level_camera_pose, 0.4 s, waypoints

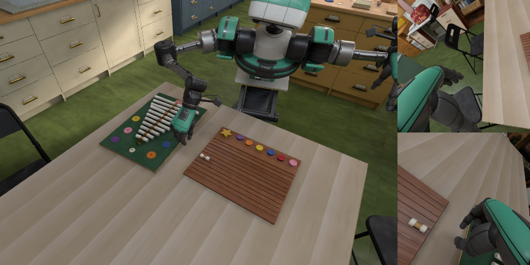R -35 674 641, 5 100 6, -53 8 -85, 7, tips 15 31 125, 16 63 126, 7 43 74, -10 40 66, -22 39 59. L 602 442 625, 0 100 0, 8 0 100, 96, tips 15 12 123, 21 -106 124, 4 -106 125, -13 -107 122, -28 -104 102. Base. Camera 760, 1 70 71, 100 -2 0
R491668410505600506447508415007t500500500i500500500m500500500r500500500l500500500 L650610406500600500508500600096t500500500i500500500m500500500r500500500l500500500 B500500500

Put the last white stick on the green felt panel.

R506673406501600501447501415007t501500499i500501500m500500499 L651610406
